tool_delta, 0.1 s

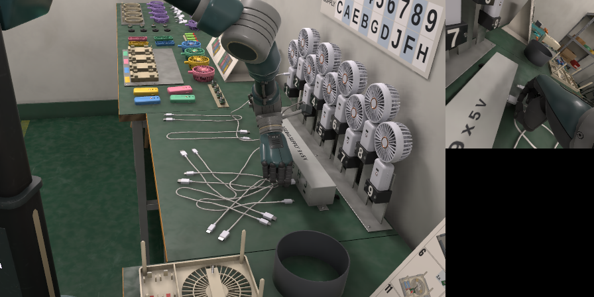R 183 658 943, 11 99 -10, 11 -11 -99, 0, tips 17 38 106, 19 52 109, 6 43 70, -10 41 62, -21 39 56. Base. Camera 1470, 2 51 86, 100 -4 0

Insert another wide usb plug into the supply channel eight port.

R502499500500500500500t501505498i501495497m500500500r500500500l500500500 B500500500
